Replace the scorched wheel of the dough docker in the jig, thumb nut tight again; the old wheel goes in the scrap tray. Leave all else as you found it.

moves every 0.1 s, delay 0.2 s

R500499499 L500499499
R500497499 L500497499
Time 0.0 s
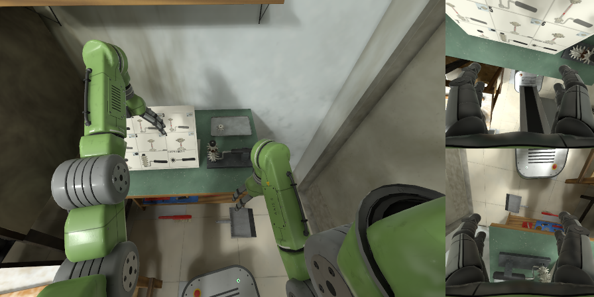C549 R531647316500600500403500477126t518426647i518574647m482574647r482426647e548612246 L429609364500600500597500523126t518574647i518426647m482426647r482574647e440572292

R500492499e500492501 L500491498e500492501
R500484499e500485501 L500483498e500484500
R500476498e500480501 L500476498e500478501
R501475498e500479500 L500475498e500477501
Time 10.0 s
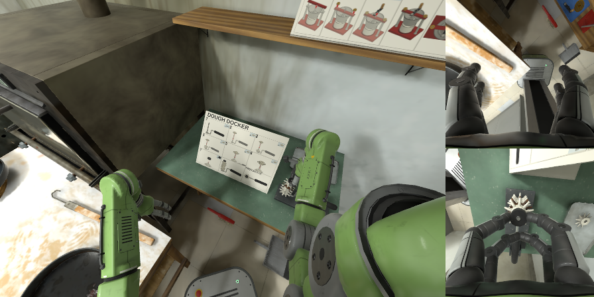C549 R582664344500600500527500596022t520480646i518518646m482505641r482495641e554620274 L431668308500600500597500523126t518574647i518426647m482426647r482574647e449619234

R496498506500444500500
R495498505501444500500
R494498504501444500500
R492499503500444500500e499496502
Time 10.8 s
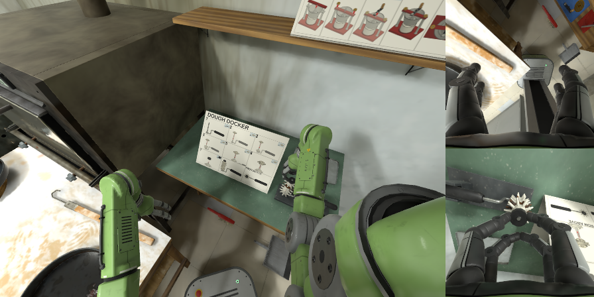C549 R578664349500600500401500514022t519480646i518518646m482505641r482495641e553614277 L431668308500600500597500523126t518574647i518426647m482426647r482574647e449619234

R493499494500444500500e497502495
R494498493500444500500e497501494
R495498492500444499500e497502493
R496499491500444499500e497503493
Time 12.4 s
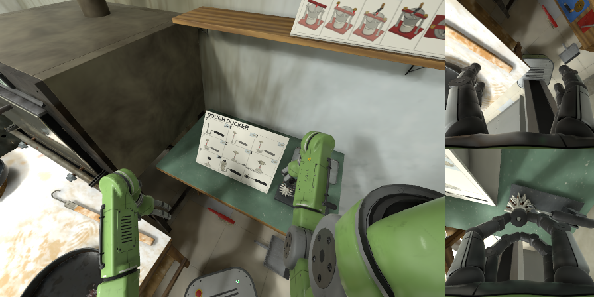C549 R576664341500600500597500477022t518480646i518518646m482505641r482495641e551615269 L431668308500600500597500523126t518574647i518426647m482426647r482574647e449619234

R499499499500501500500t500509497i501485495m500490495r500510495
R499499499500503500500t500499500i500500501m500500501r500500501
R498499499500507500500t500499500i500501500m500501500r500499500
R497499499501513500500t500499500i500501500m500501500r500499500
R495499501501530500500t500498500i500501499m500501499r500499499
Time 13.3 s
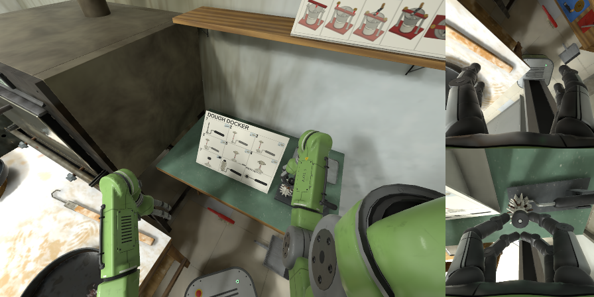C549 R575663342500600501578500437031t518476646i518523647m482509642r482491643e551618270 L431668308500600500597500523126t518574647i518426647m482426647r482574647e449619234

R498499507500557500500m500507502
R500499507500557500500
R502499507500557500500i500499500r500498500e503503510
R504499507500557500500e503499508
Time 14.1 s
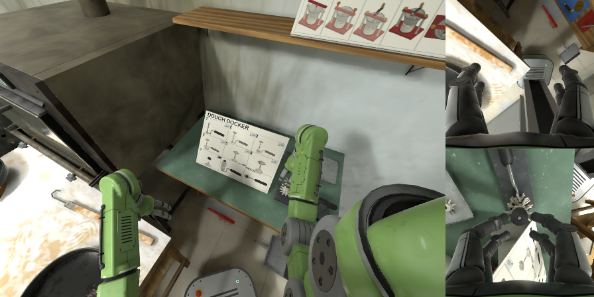C549 R574663348500600500425500433037t518474646i518526646m482525646r482474646e553623278 L431668308500600500597500523126t518574647i518426647m482426647r482574647e449619234

R508499499500557500500e503501501
R508499497500557500500e502500499
R508499496500557500500e502500498
R507499494500557500500e501501497
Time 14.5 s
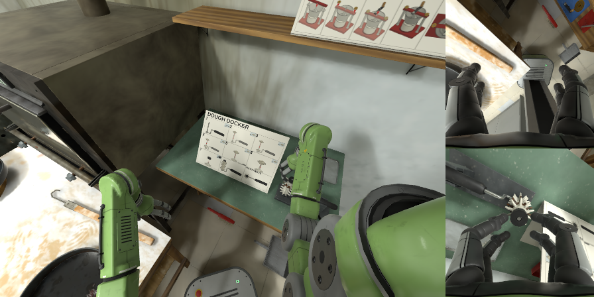C549 R578663349500600500401500514036t518474646i518526646m482526646r482474646e554622279 L431667308500600500597500523126t518574647i518426647m482426647r482574647e449619234

R506499493500557500500e501500495
R504499492500557500500e500499494
R502499491500557500500e499500494
R501500490500556500500e498501493
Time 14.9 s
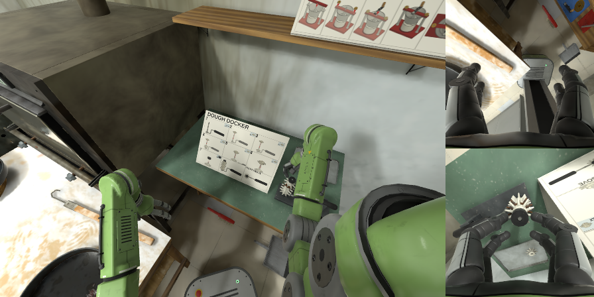C549 R581663347500600500446500584036t518474646i518526646m482526646r482474646e555623278 L431668308500600500597500523126t518574647i518426647m482426647r482574647e449619234

R499499490500557500500e498501492
R497500491500557500500e497501492
R496500492500553500500
R497499495500533500500
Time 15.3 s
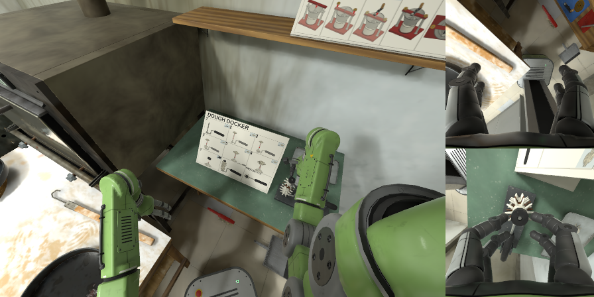C549 R581664344500600500528500596036t518474646i518526646m482526646r482474646e554623275 L431668308500600500597500523126t518574647i518426647m482426647r482574647e449619234

R499499498
hold
R500500499500500500500
hold
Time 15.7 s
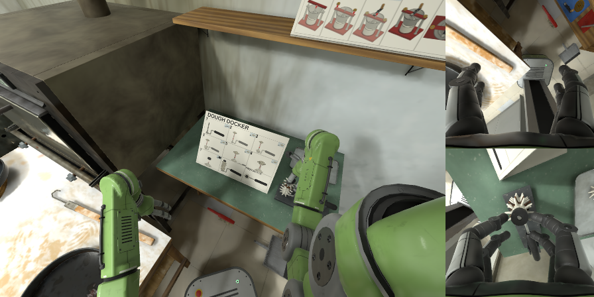C549 R580664342500600500572500570036t518474646i518526646m482526646r482474646e553625274 L431668308500600500597500523126t518574647i518426647m482426647r482574647e449619234

hold
R500499498t500502500i500498500m500498500r500502500
R500499498500499501500t500507500i500496500m500496500r500504500
R500499499501497501500t500504500i500496500m500496500r500504500
R500499499501496500500t500504500i500496500m500496500r500504500
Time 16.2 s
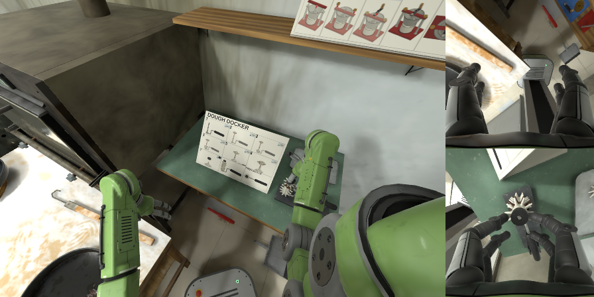C549 R581664342500600500572500570034t518475646i518525646m482525646r482475646e553625273 L431668308500600500597500523126t518574647i518426647m482426647r482574647e449619234

R501499499500494499500t500504500i500496500m500496500r500504500
R501499500500491500500i500501500m500496500r500504500
R501499501500484500500t501500500i500499500m500499500r500501500
R502500503500474500500t500510496i500483494m500486495r500514495
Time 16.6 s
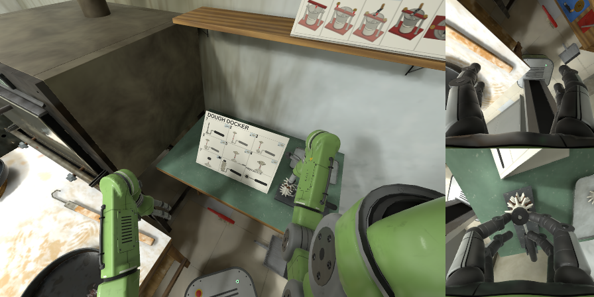C549 R581664342500600501566500575026t518480647i518522647m482520646r482480646e553625273 L431668308500600500597500523126t518574647i518426647m482426647r482574647e449619234

R502500505500461500500t500520491i500468486m500472487r500527487
R502499506500451500500t500527486i500461478m500466480r500534480
R501499507501446499500i500462480m500477486r500523486
R499498507501445499500t500528487i500462480r500522488
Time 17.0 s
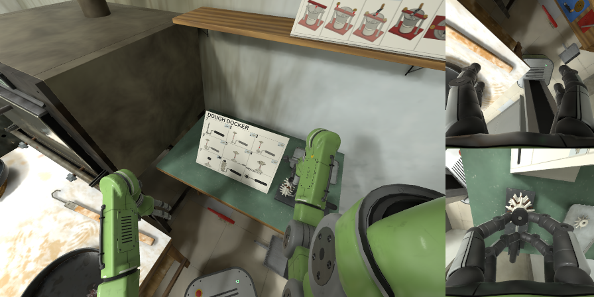C549 R582664344499600500524500597023t519481646i518520646m482505641r482494641e554623275 L431668308500600500597500523126t518574647i518426647m482426647r482574647e449619234

R497498507500445500500i500461480m500478488r500522488
R495499506500445500500i500461479m500478487r500522487
R494499505501446500500
R493499504501445500500t500525488i500464482m500480489r500519489
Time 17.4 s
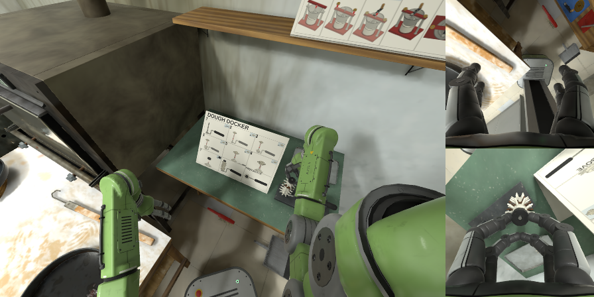C549 R581664347500600500445500583023t519482646i518520646m482505641r482495641e554619277 L431668308500600500597500523126t518574647i518426647m482426647r482574647e449619234

R492498502501445500500t500523490i500466484m500482491r500517491
R491498501501446500500t499522490i501468485m500484491r500516491
R491499499500445499500t499521491i501469486m500485492r500515492
R491499497500445499500t500520492i501470487m500487493r500513493e497498497
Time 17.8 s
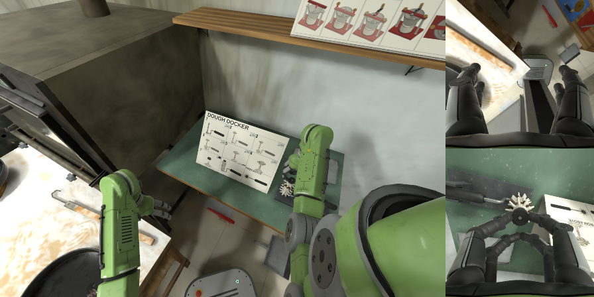C549 R578664349499600501401499516023t519482646i518520646m482505642r482495641e554615277 L431668308500600500597500523126t518574647i518426647m482426647r482574647e449619234

R492499495500445500500t500519492i501471488r500512494e497502496
R493499494500445500500i501472488m500488494e498503495
R494499493500445500500t500518493i501473489m500489495r500511495e497503494
R496499492500445500500i501474489m500490495r500510495e498502493
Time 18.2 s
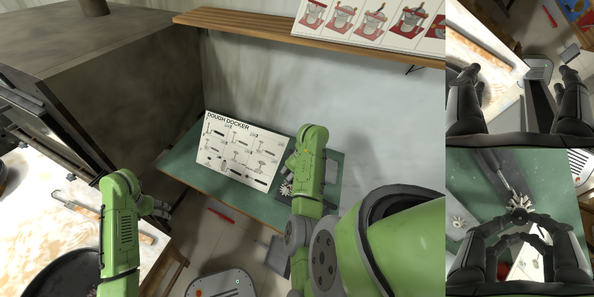C549 R575663348500600500422500437023t518481646i518521646m482505642r482495642e553614276 L431668308500600500597500523126t518574647i518426647m482426647r482574647e449619234

R498499491500445500500t500517493i501474489e498502493
R499499490500445500500i501475490m500491495r500509495e498504493 Le500499500
R501499491501445500500t500516494i501476491m500492496r500508496e499503493
R502499491501445500500i501477491e499500494
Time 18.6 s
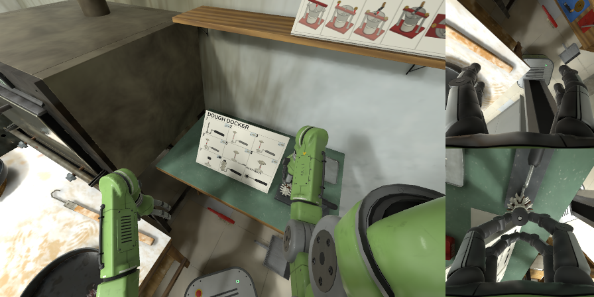C549 R573662345500600500494500400023t518481646i518521646m482506642r482494642e551614273 L431667308500600500597500523126t518574647i518426647m482426647r482574647e449618234

R504499492500445499500i501477491e499500495
R505499493500445499500i501477491m500493496e500501497
R507499494500445500500t500516494i501478492m500493497r500507497e501500498
R507499495500449500500e501499499
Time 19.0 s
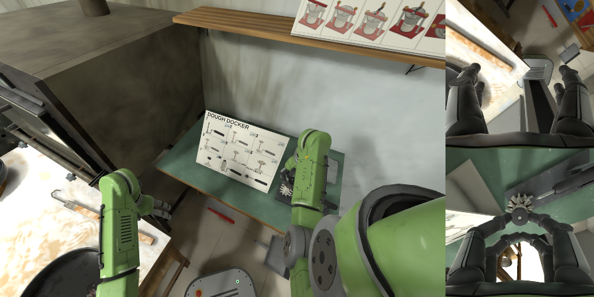C549 R574663342500600501570500428024t518481646i518520646m482506642r482494642e551615270 L431667308500600500597500523126t518574647i518426647m482426647r482574647e449618234

R504499497500468500500e501499499
Rt500515494i501479492m500494497r500506497e500500500
R500499498500498500500t500514495i501479493r500505498
Rt500513495i501480493m500495498r500504498
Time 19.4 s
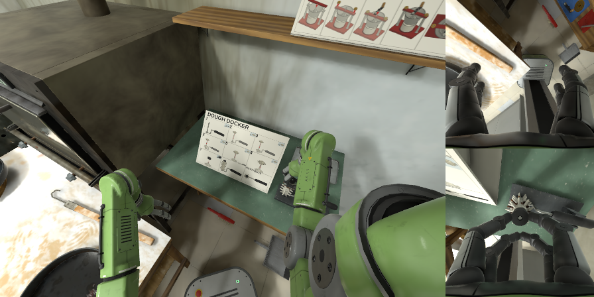C549 R576663341499600500598501479024t518481646i518521647m482506642r482494642e551615269 L431668308500600500597500523126t518574647i518426647m482426647r482574647e449618234

Ri501481493m500496498
Rt500510497i501485496m500497499r500503499
R500500499500501500500t500503499i500495499m500499500r500501500
R500500499500503500500t500499500i500501500m500501500r500499500
R499500499500506500500t500499500
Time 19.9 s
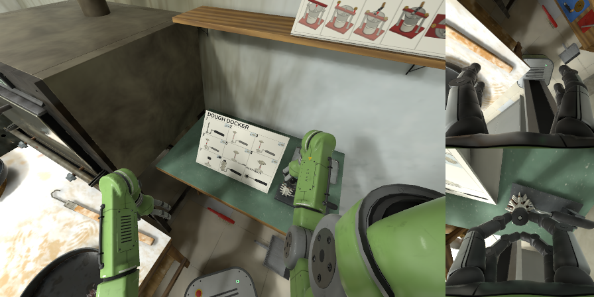C549 R576663340500600500598501480024t519481647i518521647m482506642r482494642e551615269 L431668308500600500597500523126t518574647i518426647m482426647r482574647e449618234

R498499500500513500500t500499500i500502500m500502500r500498500
R496499501500531500500t500498500i500502500m500502500r500498500
R494499503500549500500t500494500i500505500m500508501r500492501
R493499505500556500500t500494500m500513503r500487503
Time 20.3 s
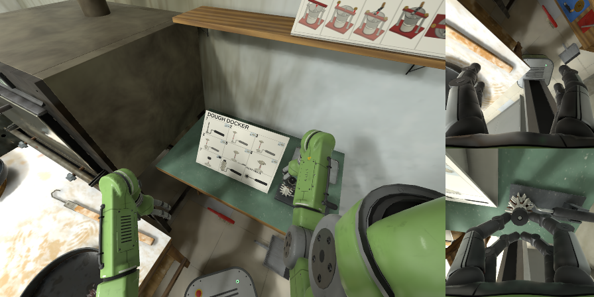C549 R576662341500600500593500463029t518479647i518523647m482508643r482492643e551616269 L431668308500600500597500523126t518574647i518426647m482426647r482574647e449618234

R494500506500558500500t500497500i500502500m500514503r500486503
R496500506500558500500m500510502r500490502
R498499507500558500500m500506501r500494501
R500499508500558501500e502503509
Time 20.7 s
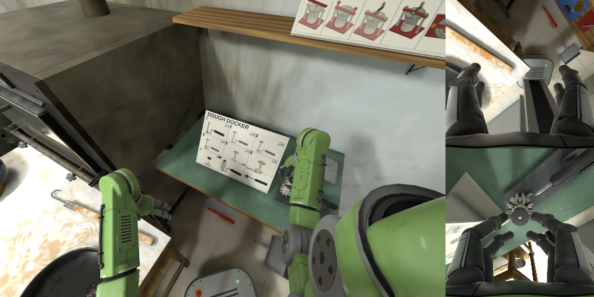C549 R573663343500600500535500406038t518473647i518527647m482521645r482479645e551620272 L431668308500600500597500523126t518574647i518426647m482426647r482574647e449618234

R502499508500558501500m500502501r500498501e503499507
R504499506500558500500e503499507
R505499505500558500500e503502508 Le500500500
R507499504500558500500e503502507 Le500498500
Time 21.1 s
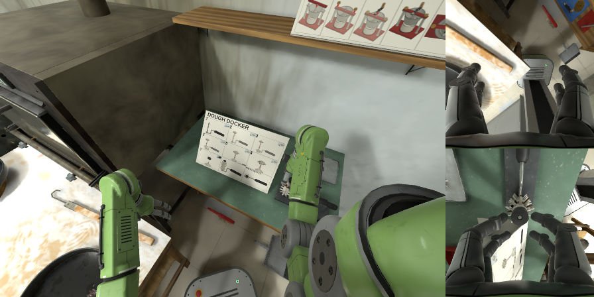C549 R574663347499600500450500414038t518473647i518527647m482525646r482475646e552622276 L431668308500600500597500523126t518574647i518426647m482426647r482574647e449618234

R508500503500558500500e503500506
R508499502500558500500e503499504
R508499499500558500500e503500502 Le500499500
R509499497500558500500e503501500
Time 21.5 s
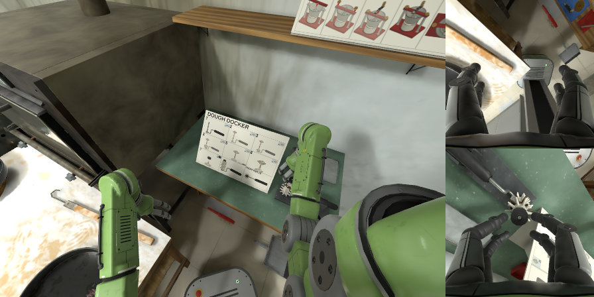C549 R577662349500600500401500484038t518473647i518527647m482526647r482474647e554622279 L431667308500600500597500523126t518574647i518426647m482426647r482574647e449617234

R508499495500558500500
R507499494500559501500e501499497 Le500504501
R506499493500558500500e500495493
R503500491500558500500e499498493
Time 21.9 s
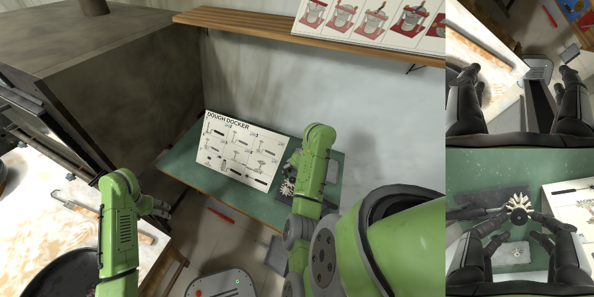C549 R580662348500600500425500566038t518473647i518527647m482526647r482474647e555623279 L431667308500600500597500523126t518574647i518426647m482426647r482574647e449617234

R502500490500558500500e499502493
R500500490500558500500e498502493
R498499490500558500500e497501492
R496499491500558501500e497501493
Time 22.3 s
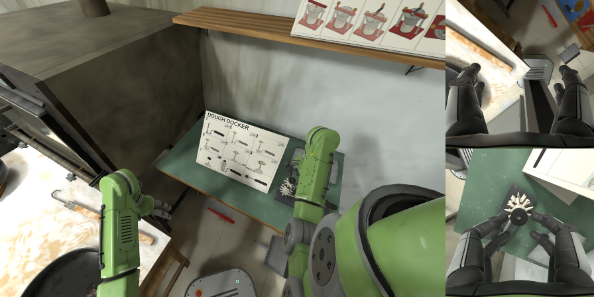C549 R582663345500600500503500600038t518473647i518527647m482526647r482474647e555623276 L431668308500600500597500523126t518574647i518426647m482426647r482574647e449619234

R496499492500554501500e497502493
R497499495500534500500
hold
hold
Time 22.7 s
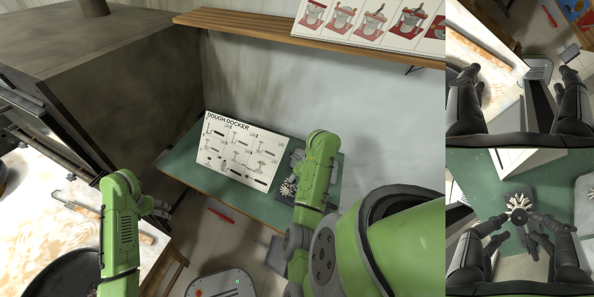C549 R580663342500600501574500567038t518473647i518527647m482526647r482474647e553624273 L431668308500600500597500523126t518574647i518426647m482426647r482574647e449619234

R500500499500500500500
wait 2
R500499498t500504500i500496500m500497500r500503500
R500500498500499500500t500506500i500494500m500495500r500505500
R500500498500497500500t500506500i500494500m500495500r500505500
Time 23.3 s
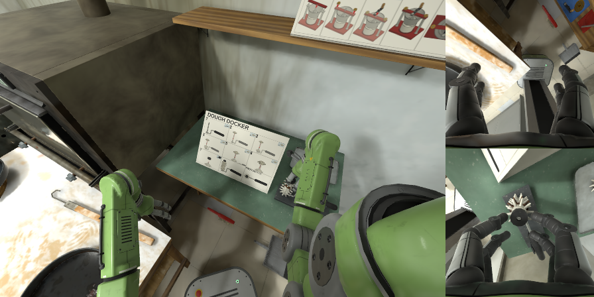C549 R580663341500600501577500564038t518473647i518527647m482526647r482474647e553624273 L431668308500600500597500523126t518574647i518426647m482426647r482574647e449619234

R500500499500496500500t500506500i500494500m500495500r500505500
R501499500500494500500t500502499i500497499m500498499r500501499
R501499500500491500500t500511495i500483493m500485494r500515494
R502499501500484500500t500521490i500469485m500472487r500528487
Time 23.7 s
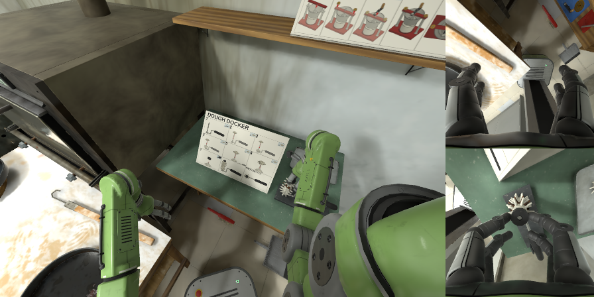C549 R580663341500600500575500566027t518479647i518522647m482521647r482480647e553624273 L431668308500600500597500523126t518574647i518426647m482426647r482574647e449619234

R502499502500474500500t500528486i500461478m500466481r500534481
R502499504500461500500m500477487r500523487
R502498506501450500500t500528487i500461479
R501498507501446500500t500527487i500462480m500480489r500520489
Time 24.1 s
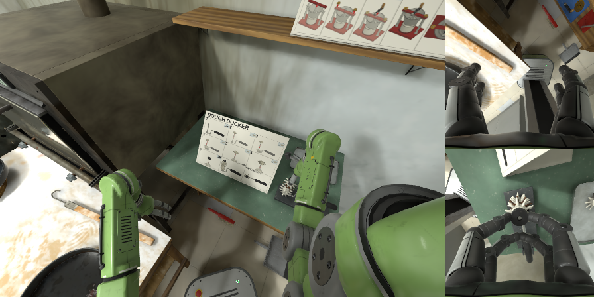C549 R581663342500600500556500583023t519481646i518520646m482505641r482495640e554623273 L431668308500600500597500523126t518574647i518426647m482426647r482574647e449619234

R499499507500445499500t500526488i500463481m500481489r500519489
R497498507500444499500t500525489i500464482m500482490r500518490e500487504 Le500501500
R496498506501444500500t499524490i500465483m500483491r500517491
R495499505501445500500t499523490i500466484m500484492r500516492
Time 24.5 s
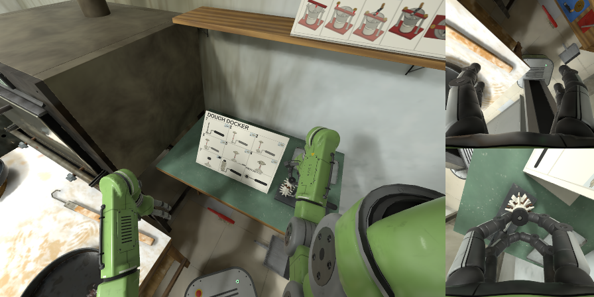C549 R582663345500600500481500598022t519482646i518520646m482505641r482495641e554619276 L431668308500600500597500523126t518574647i518426647m482426647r482574647e449619234

R493499504500445500500t500522490i500468484m500485492r500515492
R492499503500445500500t500520491i500469486m500487493r500513493
R492498501500445500500t500519493i500472488m500489495r500511495e498498500
R491498499500444500500t500518493i500473489m500490496r500510496e498501499
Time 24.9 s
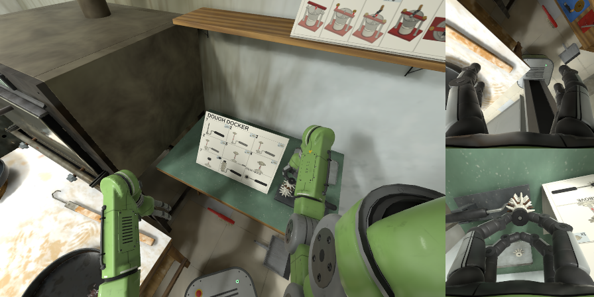C549 R580664348500600500414500551023t518482646i518520646m482505641r482495641e554615277 L431669308500600500597500523126t518574647i518426647m482426647r482574647e449620234

R491499498500444500500t500517493i500474489m500491496r500509496e497503497
R492499496500444500500t500516493i500476490m500493496r500507496e497503496
R493499494500445500500t500514495i500478492m500495498r500505498e497501494
R494499493500445500500t500513495i500480492m500496498r500504498e497502493
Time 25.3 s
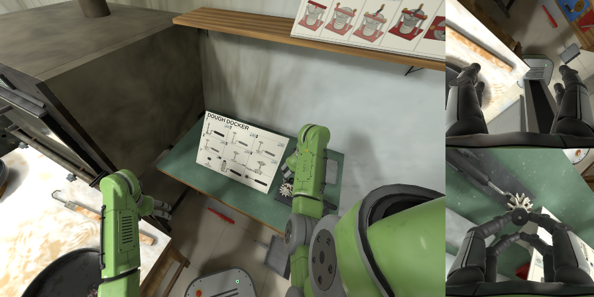C549 R576664349500600500405500470023t519481646i518520647m482506642r482494642e553614276 L431668308500600500597500523126t518574647i518426647m482426647r482574647e449620234

R496499492500444500500i500480493r500503499e498503493
R497499491500444500500i500481493m500497499e498502493
R499499490500444500500t500512496r500503499e498502493
R501499490500445500500e499501493
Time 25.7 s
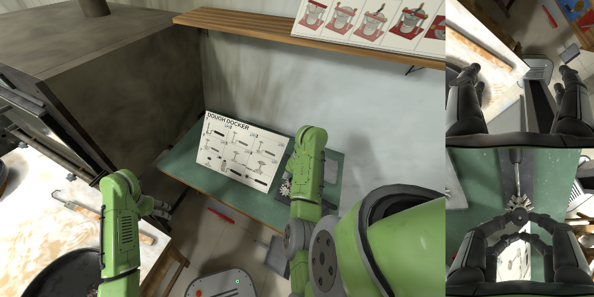C549 R573663346500600500459500409024t519481647i518521647m482506642r482494642e552615274 L431668308500600500597500523126t518574647i518426647m482426647r482574647e449619234

R502499491500445500500m500498499r500502499e499501494
R504499492500444500500t500512496i500483494e500501495
R505499492500444500500t500511496i500484494m500499499r500501499e500501496
R507499494500444500500i500485495m500500499r500500499e500500497
